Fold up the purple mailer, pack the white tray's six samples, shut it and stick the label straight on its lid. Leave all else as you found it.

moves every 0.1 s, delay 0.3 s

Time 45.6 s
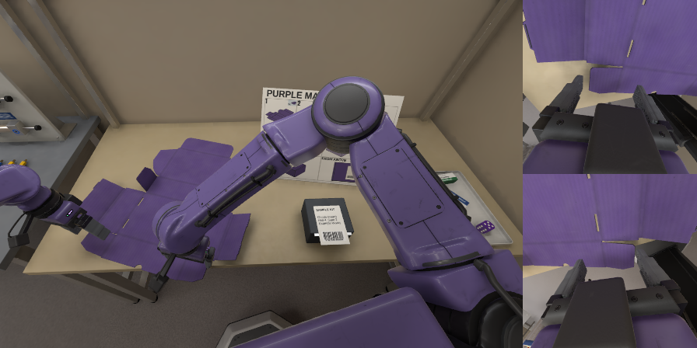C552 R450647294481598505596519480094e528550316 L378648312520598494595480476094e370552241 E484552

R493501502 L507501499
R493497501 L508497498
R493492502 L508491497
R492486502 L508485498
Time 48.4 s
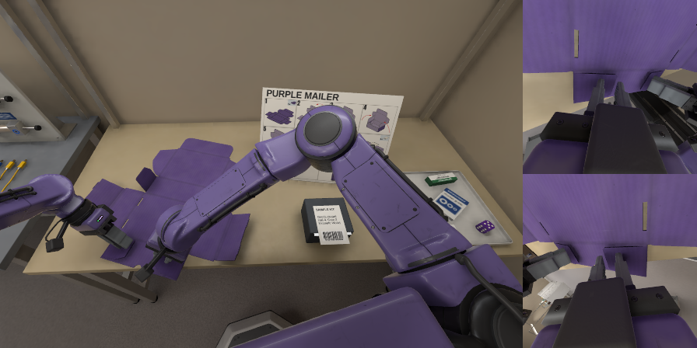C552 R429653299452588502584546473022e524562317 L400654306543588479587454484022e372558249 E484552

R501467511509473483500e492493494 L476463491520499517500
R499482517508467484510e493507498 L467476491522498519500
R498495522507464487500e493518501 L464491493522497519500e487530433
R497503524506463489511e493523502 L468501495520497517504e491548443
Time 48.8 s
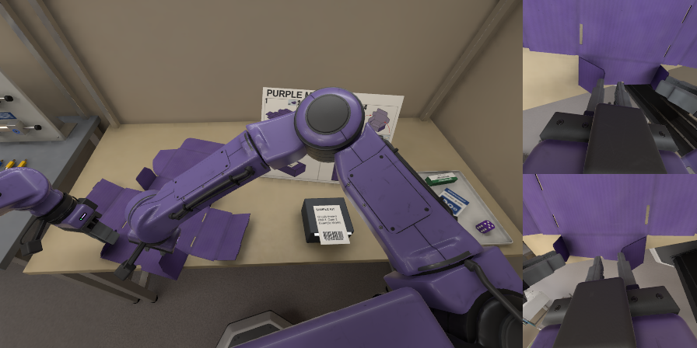C552 R429638300468595507594532488028e522553315 L397639305531595494592468477022e369550236 E484552

R497508525506462491500e493525501 L480504497514498512500
R497512527505462492512e492525499 L490503499507499507500
R497514528505461493500e492526498
R497516529505462494512e492527497
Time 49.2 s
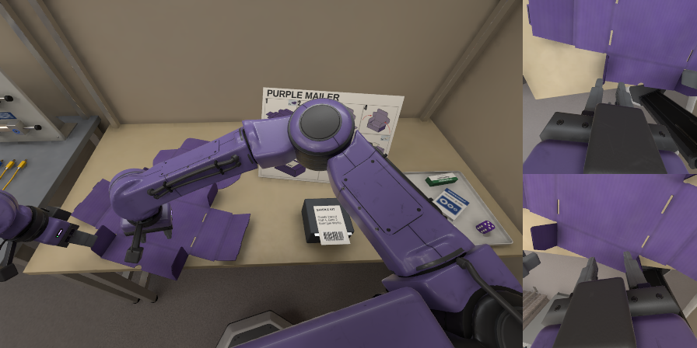C552 R429636307481598504593517532049e520557314 L386635302510597520597495475026e365558213 E484552

R497520527505461495500
R498524526505461495521
R499530524504461496500
R500533522504463497500
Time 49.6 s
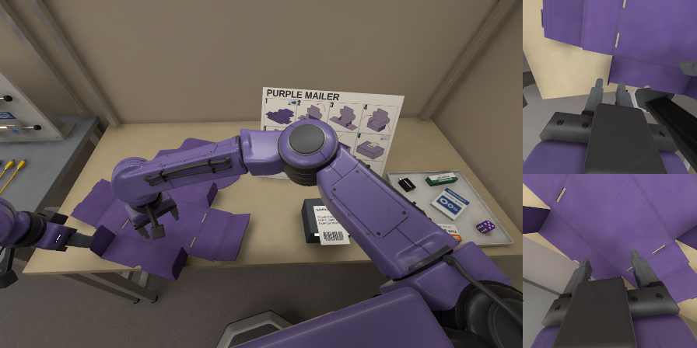C552 R427641316488599502570507571073e516566313 L384636302506597524597500476026e365565208 E484552

R501525515503474498500
R501513508
R500503502
hold
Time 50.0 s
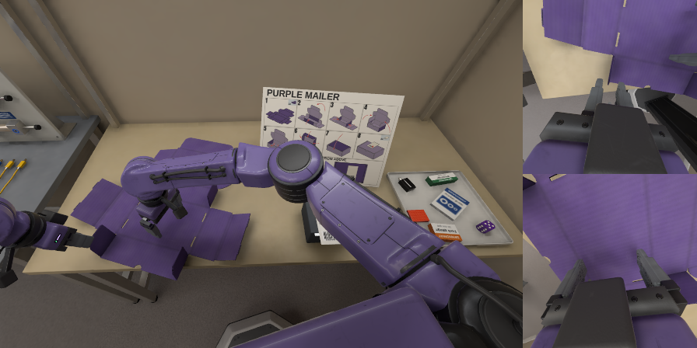C552 R427651325492600502531501595094e513575311 L384636302506597524597500476026e365564208 E484552

hold
R499507499500500501500e499508499 L501516503
R498514499499500501500 L501530506500501500497
R499518499 L501533507
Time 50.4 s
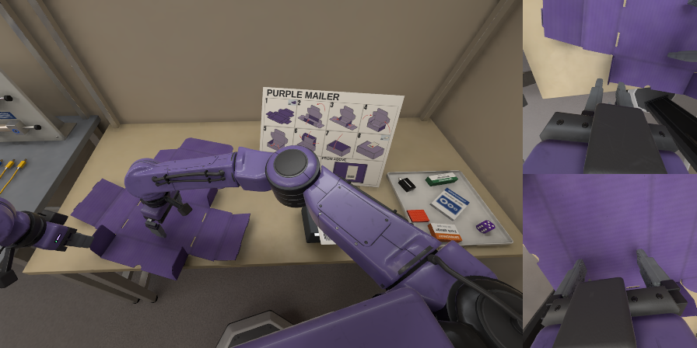C552 R427653326492600503525499597094e512578310 L384636302506597524597500476026e365564208 E484552

R499514500 L500523506500500500495
R500508500 L501510503
L500504501501500500495
hold
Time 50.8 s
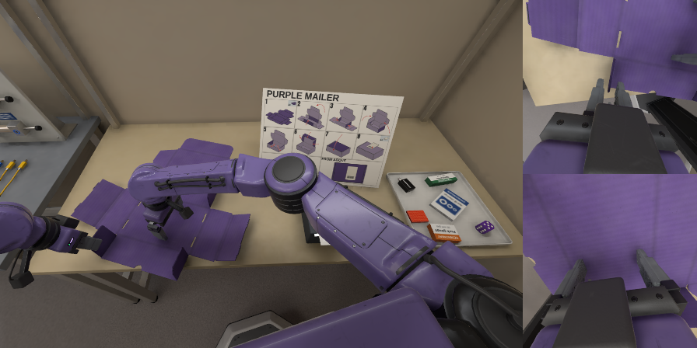C552 R427658326491600502525500597094e511582309 L384645304506597523597500475018e365560214 E484552

L499501501500500500496
hold
L499501501499500500497
L499501501500500500500
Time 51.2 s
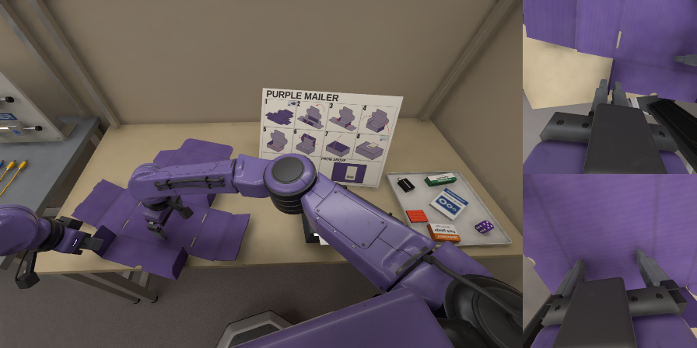C552 R426658326491600502525500597094e510582309 L384647304506597524597500475008e365559216 E484552

L499501502500500500497
hold
L498500502499500501500
L498498505493500503505
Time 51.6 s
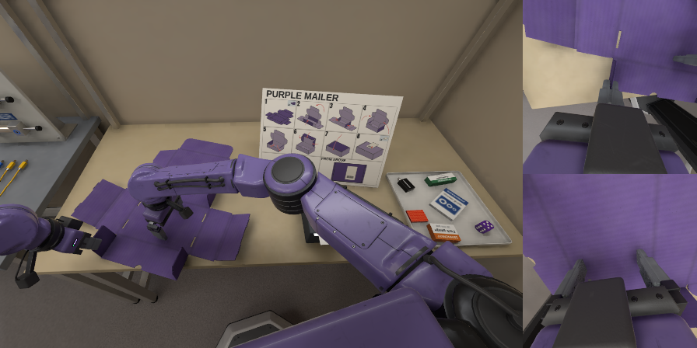C552 R426658326491600502525500597094e510582309 L384647304506597523597500475002e364559217 E484552

L499496508486500505500
L500494510480500506500
L501493512479500507500
L501494513479500507500e523479556
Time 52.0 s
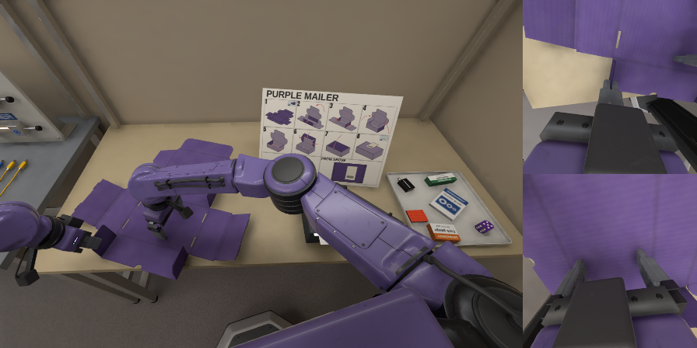C552 R426658326491600502525500597094e510582310 L384646305506598519597499475002e365557219 E484552

L502495513480500507500
L502496514481500506500
L502496515482500506500
L504497520485500505500
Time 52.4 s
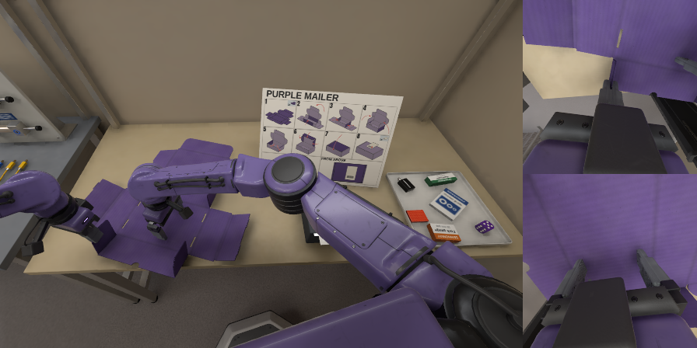C552 R426657326491600502525500597094e510581309 L385643308499600494597499475002e371546238 E484552

L505499526488500504500
L507502530491500503500
L508506533492500503500
L508511531493499503505
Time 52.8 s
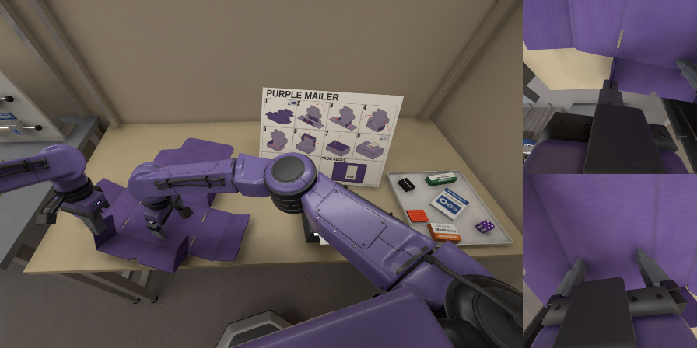C552 R426657327491600502526500597094e511581310 L386641312493596472597500475002e380544256 E484552

L507516530493499503500
L506520527493499503500
R500506499 L506523523493499503500
R501491499 L503520516495499503500
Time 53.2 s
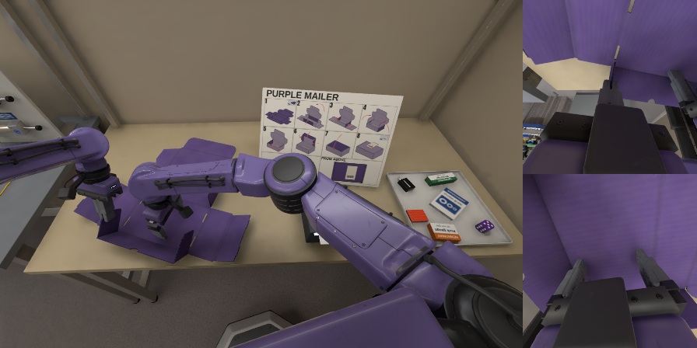C552 R426657327491600502525500597093e510582310 L388642322490591460597499475003e390549270 E484552

R502472498500499500495 L501515508498500502500
R504450498500500501500e515472514
R504439493501500502495
R502445479501500503500
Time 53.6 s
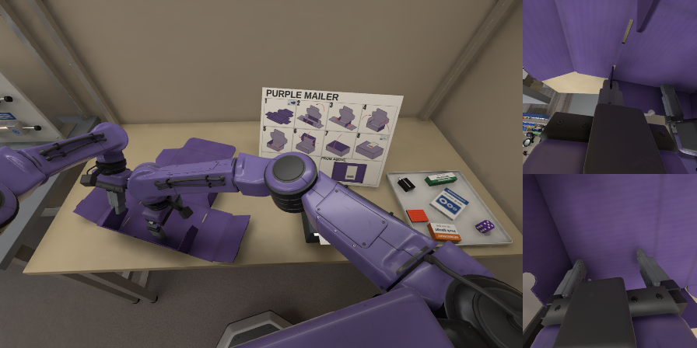C552 R427656326491600502525500597094e511581309 L390647329488586451597499475003e401561280 E484552

R498458462501500504495e513471507 L499505498
R494478447500500504500
R490496443500500503495
R489521457
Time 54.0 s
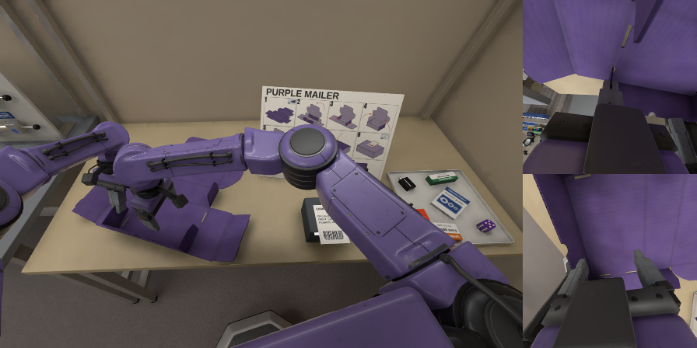C552 R428636322488599504525499597080e516569314 L390646329488587452597500475003e401561281 E484552

R488541475499500498495e482522489
R489555493498500496500e479534486
R489557502498500495495e478538483
R492545508499500496500
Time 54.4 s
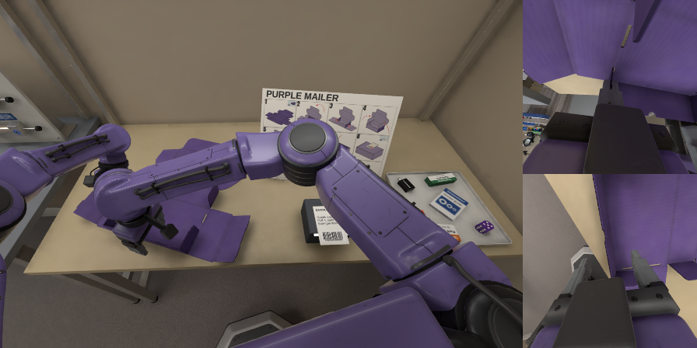C552 R425638305485599504525500597070e515566313 L390648329488587452597500475003e402562281 E484552

R495529509500500497495
R498513509
R500506506500500500495
R500503504
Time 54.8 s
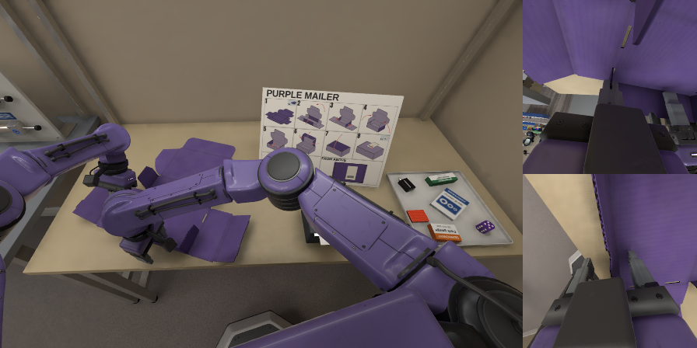C552 R422655305490600502525500597060e508577308 L391647329488587451597500475003e402562281 E484552

R500503502500500500495 L499504499501500500516
hold
R499503500500500500495
hold
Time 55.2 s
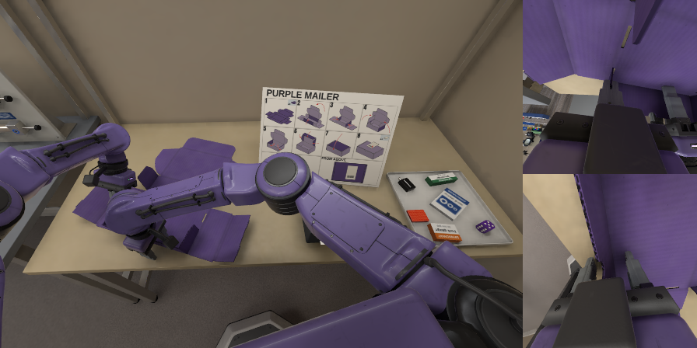C552 R422657307491600502525500597050e507579307 L390647329488587452597500475003e402562281 E484552

R500502500499500500495
hold
R500502500499500500495
hold
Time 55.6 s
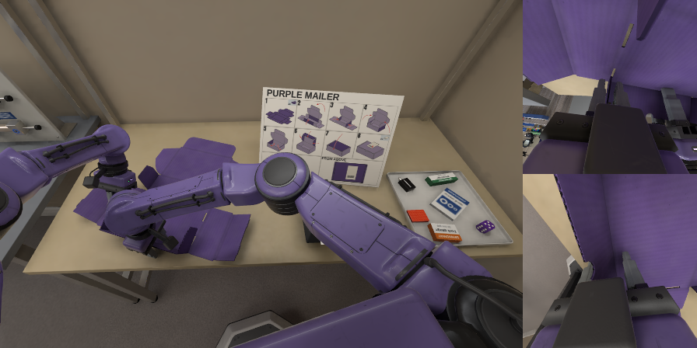C552 R422657307491600503525499597041e507579307 L390648329488587452597500475019e401562281 E484552

R500502500500500501495
hold
R500502500499500500495
hold
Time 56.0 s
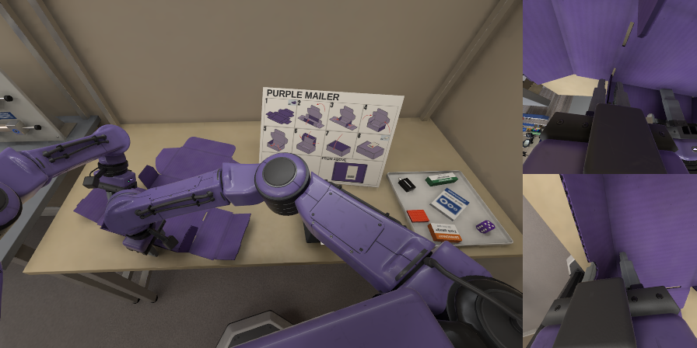C552 R422657307492600503525499597032e507579306 L391648329488587452597500475019e401562280 E484552

R500502500499500500495
hold
R500502499499500501495
hold
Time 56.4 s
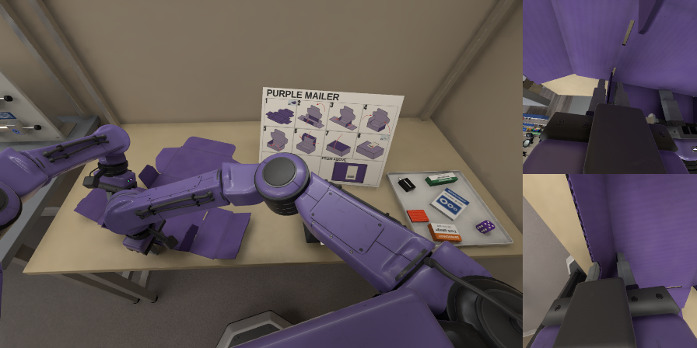C552 R422657307492600503525499597023e507578306 L391648329488587452597500475019e401562281 E484552

R499502499499500500495
hold
R499502499499500500495
hold
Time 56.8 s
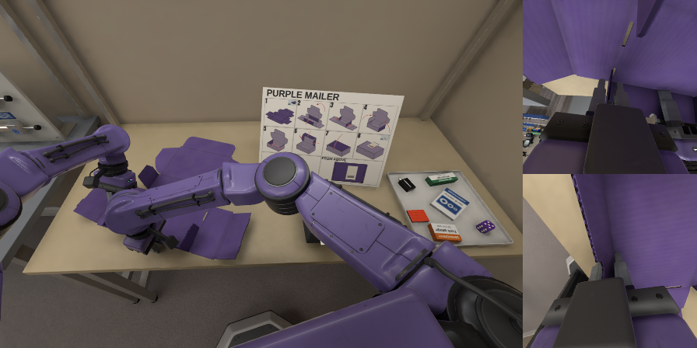C552 R422657307491600503525499597016e507578306 L391648329488587452597500475019e401562280 E484552

R499502498499500501497
hold
R500502498499499501497 L500497501
L502482510
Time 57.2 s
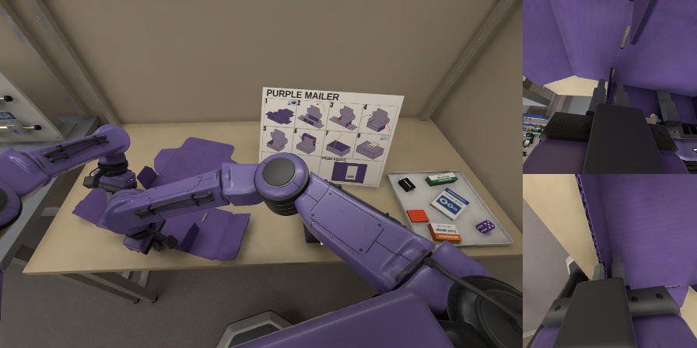C552 R422657307492600503525499597010e507578306 L390648329488587452597500475019e401562280 E484552

L505465520500502499504
L507461528502511497500
R500503499499500500497 L507470529504521493509
L505485527505530491500
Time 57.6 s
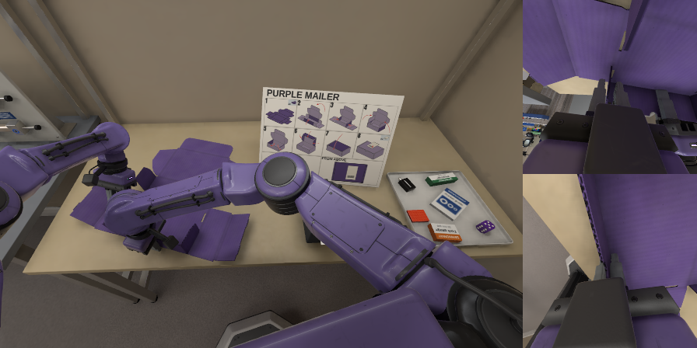C552 R422657307492600503525499597008e507578306 L391645330488587452597500475020e402561281 E484552

L504495524506535489508e497498498
L503501522507537489500e491498496
L503502522507537488509
L504502522508536488500
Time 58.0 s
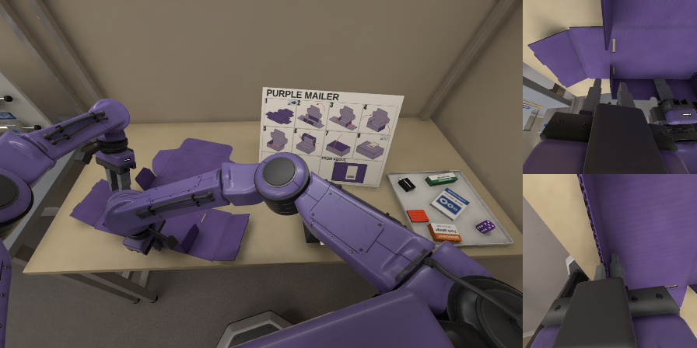C552 R422657307492600503525499597007e507578306 L393635340484590460587494452040e406559283 E484552

L505502522507537488508
L506502522508537488500
L506502521507537488509
L506502521508536488500
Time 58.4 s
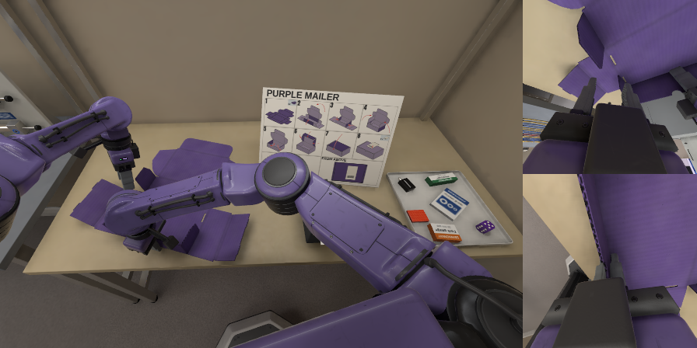C552 R422657307492600503525499597007e507578306 L394636348483595475556489418057e403559281 E484552

L506501521508536488517
L506501521508537488500e492512498
L506500520507535489500e496513499
L504501513505524493500e497511501
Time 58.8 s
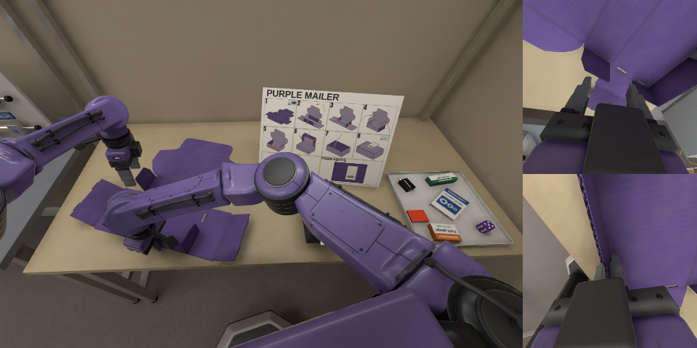C552 R422657307492600503525499597007e507578306 L397637355490599490514491401080e400560280 E484552

L502500507503512497500
hold
hold
hold
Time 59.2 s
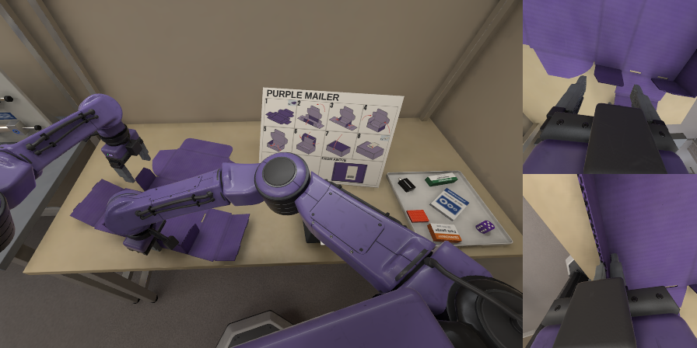C552 R422657307492600503525499597007e507578306 L398637361499600499477499403083e399564279 E484552

L499523501500500499500
L499543501
L499548500
L499533501500500500460
L500516500501500500460
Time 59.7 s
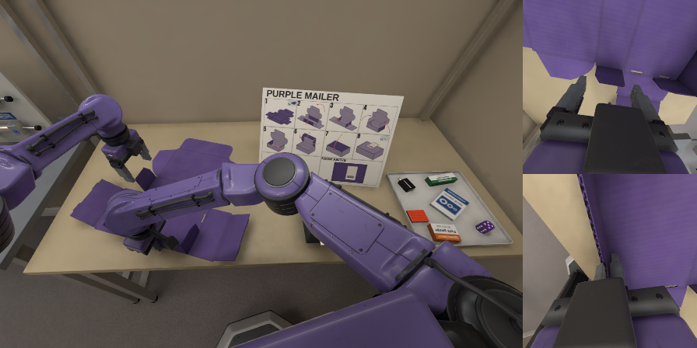C552 R422657307492600503525499597007e507578306 L398638362500600500475500403083e398565279 E484552

L500506500501500500460
L500506499500500500490
L500506499500500500490
L499505499503500499490
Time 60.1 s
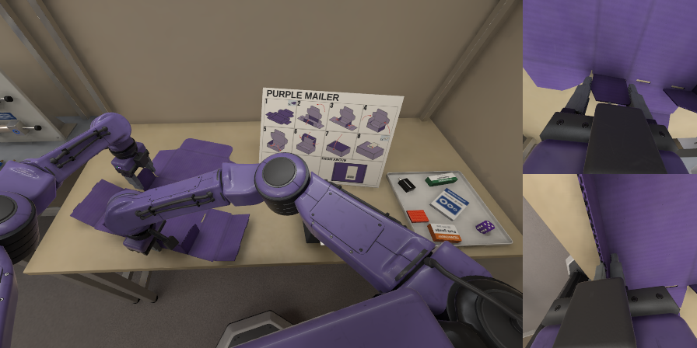C552 R422657307492600503525499597007e507579306 L398650362500600500475500403064e401572281 E484552

L499504498507500498500
L499502497511500497500
L499502496513500496500
L498502496515500496500e466491472
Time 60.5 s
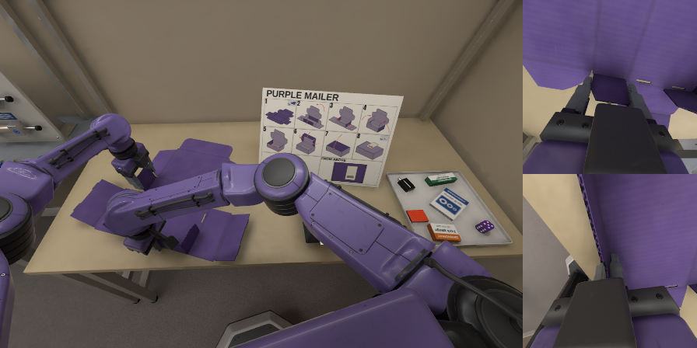C552 R422657307492600503525499597007e506579306 L398650362500600502475502403064e400571281 E484552

L498501495516500495500
L498501495518500495500
L498501494518499494500
L498501494519499494500
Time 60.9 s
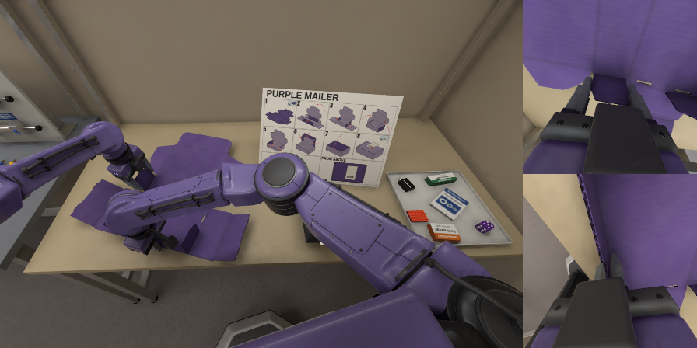C552 R422657307492600504525499597007e507579307 L398649361504599516475516404064e390566274 E484552

L498501494519499494500
L498502494519499494500
R499503499498500500500 L498502494518499494500
L499502495514499496500
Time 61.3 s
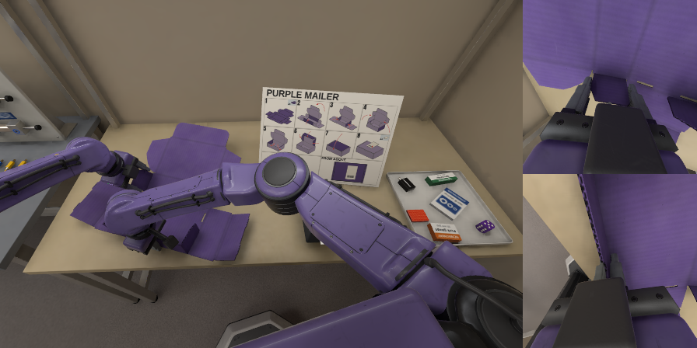C552 R422657307491600504525499597007e507578307 L397647359509593537477538411064e379564262 E484552

L499503497508499497512
hold
hold
hold
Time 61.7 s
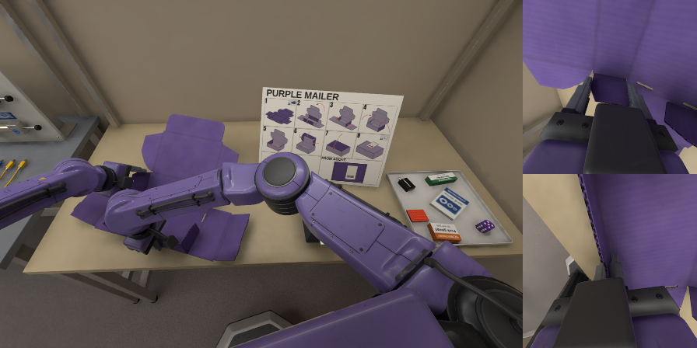C552 R422657307491600503525499597007e507578307 L397646357514581556479558421064e372565252 E484552

L499499497498500500500
L496495488486500503500e503493505
L494490478472500507504e509483512
L492486471462500510500e517479524
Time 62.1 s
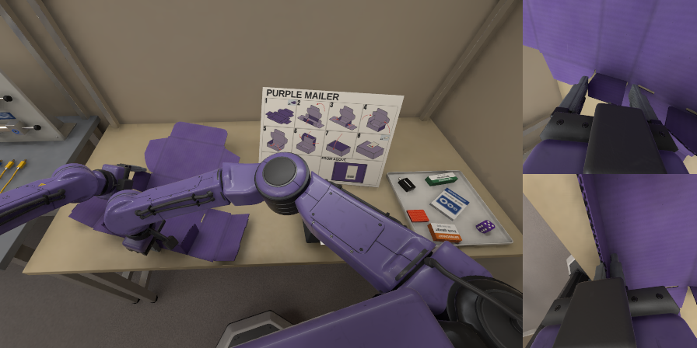C552 R422657306491600502524500597007e507578306 L397647356515580558480560423076e372565251 E484552

L493485470461500510500
L492488470465500509500
L492492469472500507500
L491500467482500504500
